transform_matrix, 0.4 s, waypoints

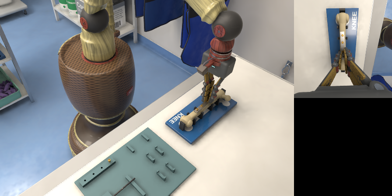R 640 -154 76, 0 -1 -100, -96 28 0, 6. Base. Camera 757 -825 730, -34 61 -72, 88 48 0
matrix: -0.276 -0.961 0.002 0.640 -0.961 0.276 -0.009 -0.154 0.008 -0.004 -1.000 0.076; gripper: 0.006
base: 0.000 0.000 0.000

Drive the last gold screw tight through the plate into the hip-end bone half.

matrix: 0.148 -0.989 0.003 0.637 -0.989 -0.148 -0.007 -0.154 0.007 -0.002 -1.000 0.077; gripper: 0.000
